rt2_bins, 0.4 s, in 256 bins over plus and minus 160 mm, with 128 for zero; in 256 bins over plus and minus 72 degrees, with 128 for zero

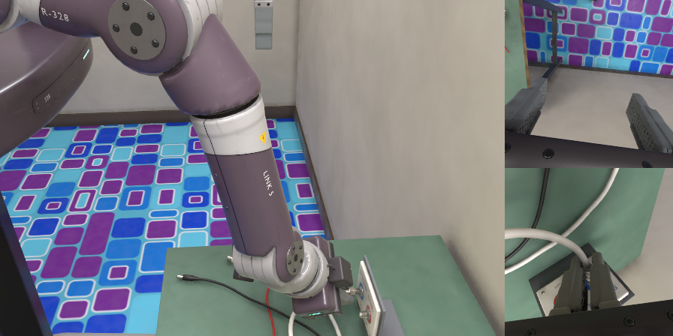R 559 -209 860, 47 44 -76, -6 88 47, 11. L 446 172 1119, 0 0 -100, 0 100 0, 94. Base. Camera 450 -712 1410, -3 83 -55, 100 2 -1

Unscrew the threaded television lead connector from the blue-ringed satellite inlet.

0 129 128 128 87 125 129 234 128 129 128 128 128 128 0 128 128 128
